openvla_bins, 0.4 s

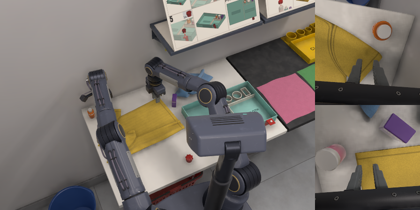R -7 -33 1596, 3 62 79, 51 67 -54, 22. L -254 19 1564, 3 61 79, -48 -68 55, 23. Base. Camera 1274, -2 -62 -79

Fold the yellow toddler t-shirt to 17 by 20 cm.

125 134 139 128 125 124 52 127 135 137 128 125 127 53 128 128 128
